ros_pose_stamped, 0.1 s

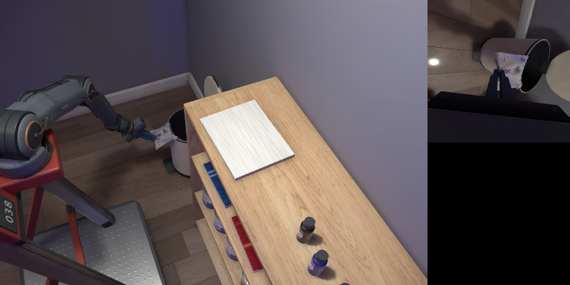R 466 492 337, 62 2 -78, 78 2 62, 7. Camera 290 -783 1914, 23 57 -79, 93 -38 0
pose: {position: {x: 0.4662, y: 0.4915, z: 0.3367}, orientation: {x: 0.660, y: 0.676, z: 0.236, w: 0.228}}
gripper: {position: 0.0068}

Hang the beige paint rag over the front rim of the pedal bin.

pose: {position: {x: 0.4663, y: 0.4916, z: 0.3366}, orientation: {x: 0.660, y: 0.676, z: 0.236, w: 0.227}}
gripper: {position: 0.0448}
